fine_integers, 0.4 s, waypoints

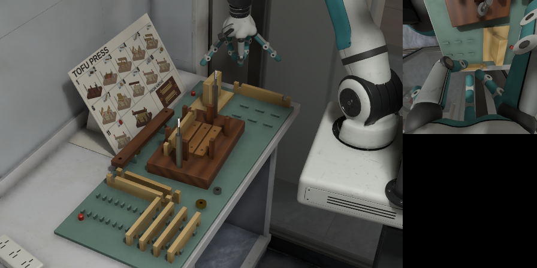R 478 -349 982, -4 1 -100, 40 -92 -2, 22, tips 0 -19 147, 113 -37 129, 11 15 147, -12 15 146, -113 -37 129. Base. Camera 10 1234 1960, 28 -74 -61, -94 -35 0
47830,-34861,98221,-30595,-6342,647,2224,0,-1931,14680,11250,-3686,12923,1109,1547,14672,-1151,1513,14610,-11303,-3653,12899,0,0,0

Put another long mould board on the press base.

43783,-43269,93098,-31339,211,811,2215,0,-1929,14684,11189,-3695,12968,1058,1529,14606,-1164,1517,14608,-11315,-3665,12934,-9,-22,0
